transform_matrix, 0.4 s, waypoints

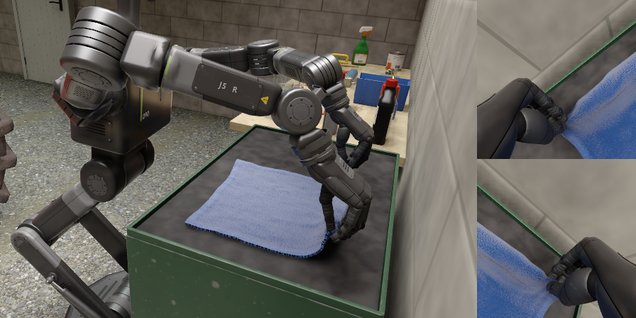R 619 -356 64, -4 0 -100, 100 -4 -4, 0, tips 14 38 124, 20 53 126, 3 51 125, -13 47 122, -28 49 109. L 632 -81 64, -3 0 -100, -99 16 3, 0, tips 15 -40 125, 23 -50 126, 5 -51 126, -13 -47 122, -27 -49 109. Camera 581 -944 438, -22 88 -42, 96 27 7
right matrix: 0.040 0.999 -0.036 0.619 0.999 -0.040 -0.001 -0.356 -0.002 -0.036 -0.999 0.064; gripper: 0.000; thumb: 0.014 0.038 0.124; index: 0.020 0.053 0.126; middle: 0.003 0.051 0.125; ring: -0.013 0.047 0.122; little: -0.028 0.049 0.109
left matrix: -0.157 -0.987 -0.033 0.632 -0.988 0.157 0.002 -0.081 0.004 0.033 -0.999 0.064; gripper: 0.000; thumb: 0.015 -0.040 0.125; index: 0.023 -0.050 0.126; middle: 0.005 -0.051 0.126; ring: -0.013 -0.047 0.122; little: -0.027 -0.049 0.109

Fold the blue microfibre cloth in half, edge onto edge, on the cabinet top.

right matrix: 0.032 0.999 -0.033 0.563 0.999 -0.032 0.002 -0.353 0.001 -0.033 -0.999 0.115; thumb: 0.020 0.074 0.106; index: 0.019 0.032 0.116; middle: 0.005 0.041 0.120; little: -0.027 0.049 0.109
left matrix: -0.159 -0.986 -0.039 0.574 -0.987 0.159 0.005 -0.077 0.001 0.039 -0.999 0.115; thumb: 0.020 -0.077 0.105; index: 0.018 -0.029 0.114; middle: 0.005 -0.038 0.119; ring: -0.012 -0.048 0.122
